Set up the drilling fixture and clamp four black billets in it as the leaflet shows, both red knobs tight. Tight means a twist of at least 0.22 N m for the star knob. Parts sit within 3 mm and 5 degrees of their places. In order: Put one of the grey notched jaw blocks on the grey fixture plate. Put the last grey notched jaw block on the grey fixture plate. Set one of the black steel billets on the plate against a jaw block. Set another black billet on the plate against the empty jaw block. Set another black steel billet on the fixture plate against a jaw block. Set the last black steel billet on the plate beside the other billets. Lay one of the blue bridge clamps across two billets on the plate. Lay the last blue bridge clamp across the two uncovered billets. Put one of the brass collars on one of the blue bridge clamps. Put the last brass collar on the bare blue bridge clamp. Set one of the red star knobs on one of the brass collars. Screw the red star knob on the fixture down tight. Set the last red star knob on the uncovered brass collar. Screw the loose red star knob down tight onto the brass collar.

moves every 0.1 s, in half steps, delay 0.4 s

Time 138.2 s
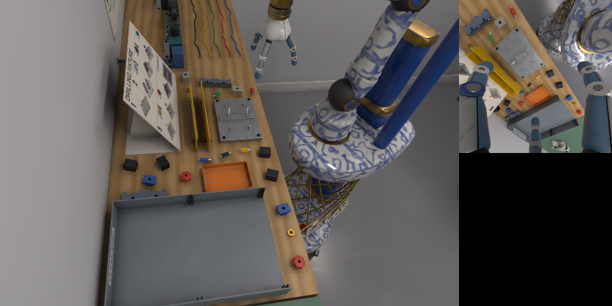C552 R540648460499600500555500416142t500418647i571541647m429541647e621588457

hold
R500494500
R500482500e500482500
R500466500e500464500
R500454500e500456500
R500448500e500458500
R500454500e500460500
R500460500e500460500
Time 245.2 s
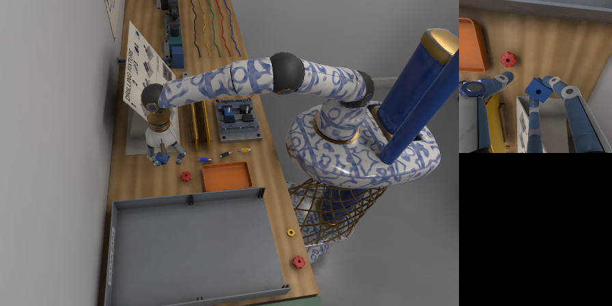C552 R465701406499600498406500533047t500451647i522510653m480509651e542609403

R589494586500542496500
R591498588498544496500
R593498590498544496500
R591498590498542496500
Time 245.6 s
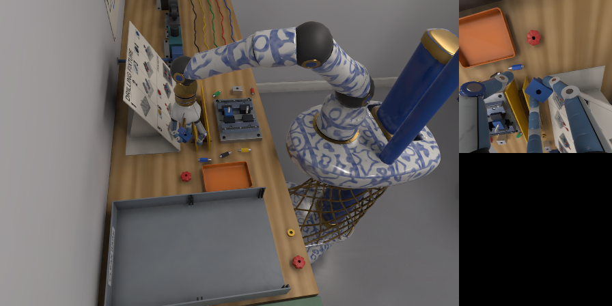C552 R483695424499600497419501559047t500451647i522510653m480509651e553594407

R591498590499542494500
R589502588501542494500e521480528
R587504586500542496500e515484526
R577508574500536496500
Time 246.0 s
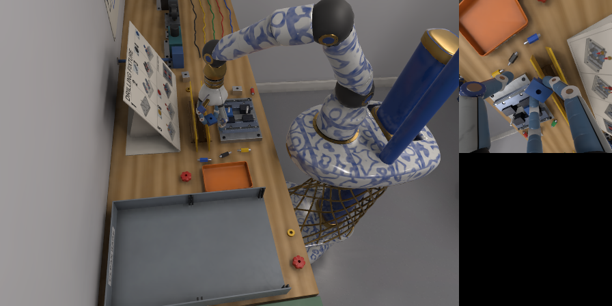C552 R503695443499600495442504582047t500451647i522510653m480509651e561584415

R562510563500530496500
R547512549500524496500
R535512534500516498500
R520512520500508498500
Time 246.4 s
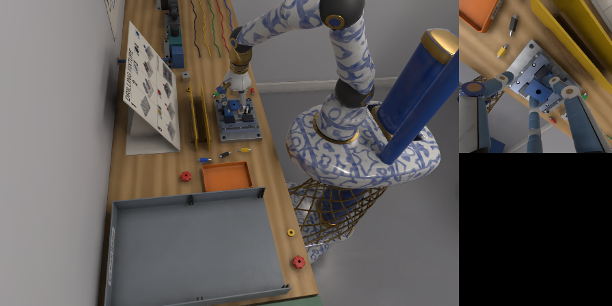C552 R522696461500600494469506595047t500451647i522510653m480509651e565580422

R509508509500504498500
R502504502
hold
hold
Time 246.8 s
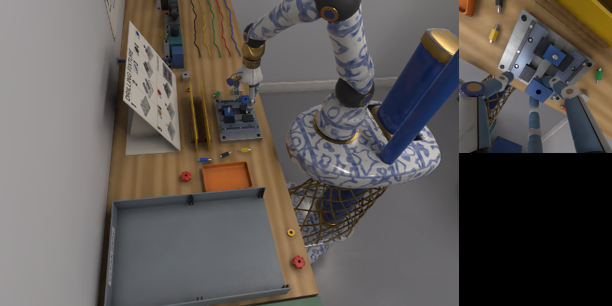C552 R529699469501600493482507598047t500451647i522510653m480509651e563580426

hold
hold
hold
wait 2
R504504498500498502500
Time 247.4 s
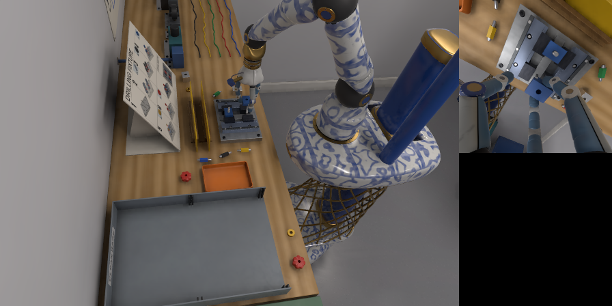C552 R530699469501600493483507598047t500451647i522510653m480509651e563580426

R508508499498496504500
R510510499496494504500
R508510499496494504500
R506512501
R502514500
hold
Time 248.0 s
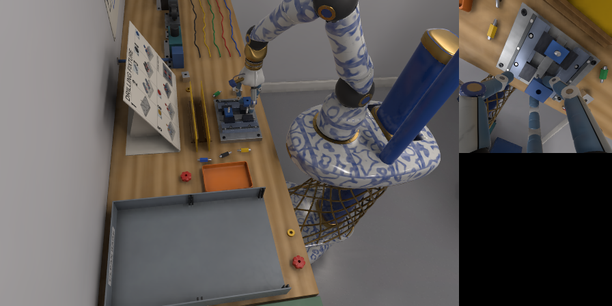C552 R531701469500600491480508598047t500451647i522510653m480509651e563580428

R500502500
hold
hold
R500508500
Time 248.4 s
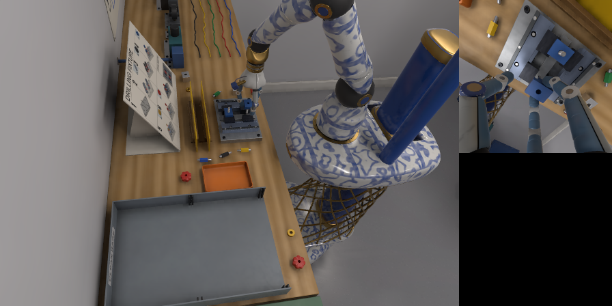C552 R532704469499600490478509597047t500451647i522510653m480509651e561581429

R500516500
R500520500
R500522500
R500520502
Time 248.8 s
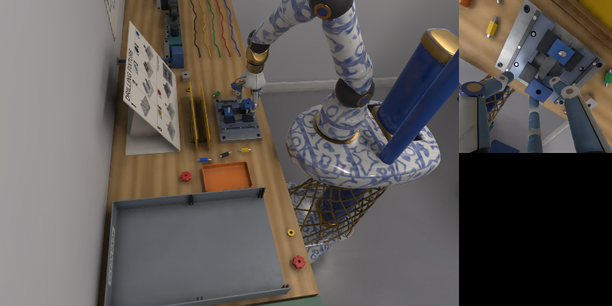C552 R532704469499600490478509597047t500451647i522510653m480509651e561581429

R500518502
R500518500
R500520500
R500514500
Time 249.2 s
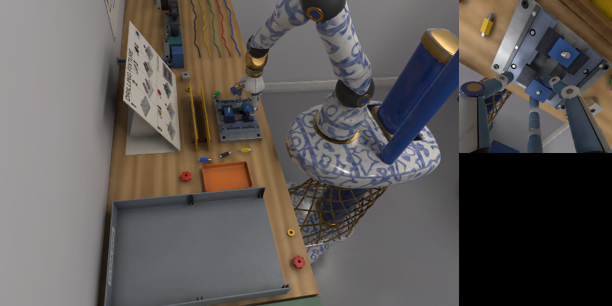C552 R532709469499600490478509597047t500451647i521510653m480509651e557584430

R500506500
hold
hold
Ri507504500m492505500
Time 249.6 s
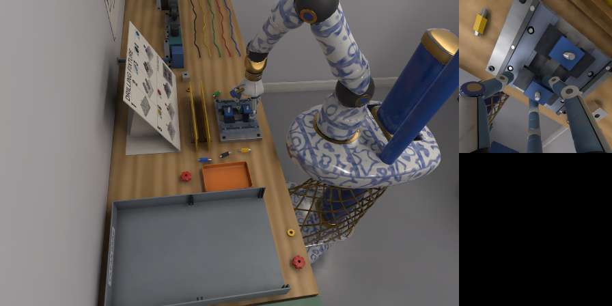C552 R532713469499600490478509597047t500451647i521510652m480508651e554585432

Ri506505499m495505499
Rm495506499
Ri505504499m494505499
Ri502501500
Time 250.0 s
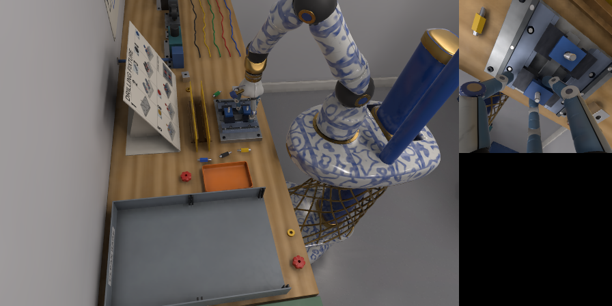C552 R532713469499600490478509597048t500451647i522510652m479508651e554585432

Rm497501500
Ri500500498m499501499
Ri503503498m500501498
Ri504503498m499502498
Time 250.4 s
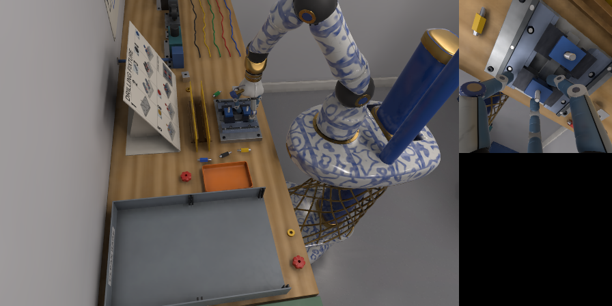C552 R532713469499600490478509597059t500451647i528515651m472515650e554585432

Ri502502498m500501498
Ri500500498
Ri499500498m500501499
hold
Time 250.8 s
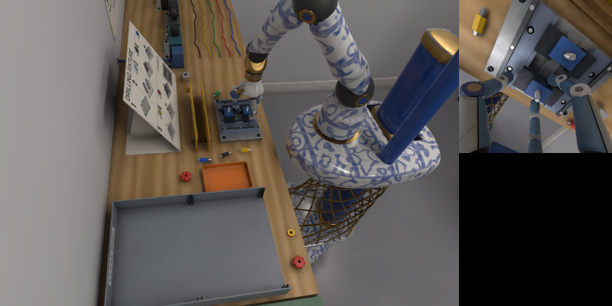C552 R532713469499600490478509597061t500451647i530517650m471516648e554585432

R500496500
R500494500
R500488500
R500484500
R500480500
R500478500
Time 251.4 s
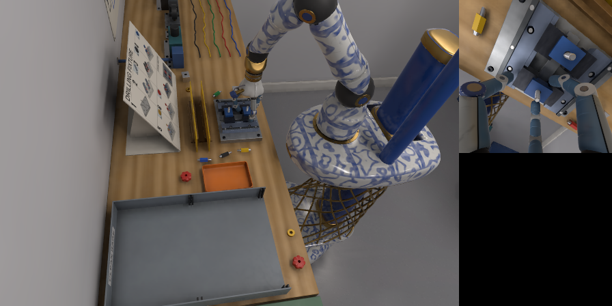C552 R532713469499600490478509597062t500451647i530517647m471517647e554585432

R500480500
R500484500
R500490500
R500494500
